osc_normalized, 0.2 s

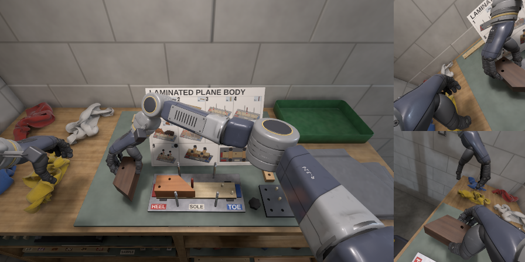R 432 220 135, -34 0 -94, -1 100 0, 49, tips 17 15 124, 20 79 125, 4 79 125, -12 78 122, -27 77 109. L 402 379 204, 0 0 -100, -100 0 0, 66, tips 15 -6 124, 20 -87 125, 4 -88 125, -13 -88 122, -28 -90 109. Base. Head 0 46. Camera 114 3 643, 69 0 -72, 0 -100 0

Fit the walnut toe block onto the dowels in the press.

[-0.005, -0.084, 0.186, -0.002, -0.003, -0.107, 0.27, 0.000, 0.000, 0.000, 0.000, 0.000, 0.000, 0.000, 0.000, 0.000, 0.000, 0.000, 0.000, 0.000, 0.000, 0.000, 0.000, 0.000, 0.000, 0.000, 0.000, 0.000, -0.38, 0.000, 0.000, 0.000, 0.000, 0.000, 0.000, 0.000, 0.000, 0.000, 0.000, 0.000, 0.000, 0.000, 0.000, 0.000, 0.000, 0.000, 0.000, 0.000, 0.000]
